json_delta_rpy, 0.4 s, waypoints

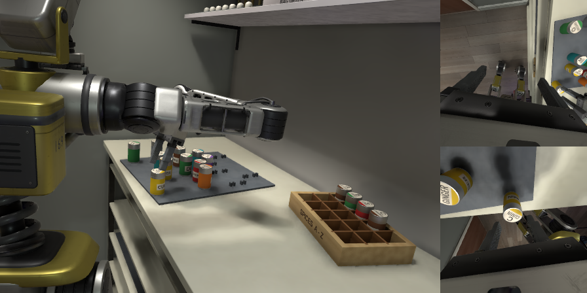R 275 -257 106, -15 30 -94, -88 -47 0, 55. L 402 37 272, 0 0 -100, 0 -100 0, 110. Base. Camera -685 -275 444, 95 -16 -27, -14 -99 10

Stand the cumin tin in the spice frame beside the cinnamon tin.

{"right": {"position": {"x": -0.4, "y": -2.3, "z": -36.8}, "rotation": {"roll": -0.2, "pitch": 0.5, "yaw": -0.5}}}
